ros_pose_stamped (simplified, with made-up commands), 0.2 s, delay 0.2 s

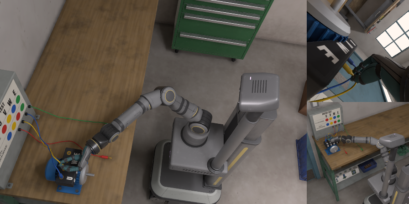R 618 384 191, 96 29 0, -29 96 0, 0, tips 12 30 105, 20 43 106, 6 42 106. Base. Camera 319 751 1285, -1 -55 -84, -99 -12 9
pose: {position: {x: 0.6180, y: 0.3841, z: 0.1906}, orientation: {x: -0.102, y: 0.699, z: 0.103, w: 0.700}}
gripper: {position: 0.0002}
thumb: {thumb_x: 0.0124, thumb_y: 0.0299, thumb_z: 0.1054}
index: {index_x: 0.0203, index_y: 0.0432, index_z: 0.1059}
middle: {middle_x: 0.0055, middle_y: 0.0422, middle_z: 0.1062}
base: {forward: 0.0000, left: 0.0000, turn_left: 0.000}

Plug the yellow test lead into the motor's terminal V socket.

pose: {position: {x: 0.6184, y: 0.3842, z: 0.1817}, orientation: {x: -0.102, y: 0.699, z: 0.103, w: 0.700}}
gripper: {position: 0.0000}
thumb: {thumb_x: 0.0156, thumb_y: 0.0597, thumb_z: 0.0925}
index: {index_x: 0.0158, index_y: 0.0278, index_z: 0.0990}
middle: {middle_x: 0.0037, middle_y: 0.0296, middle_z: 0.0985}
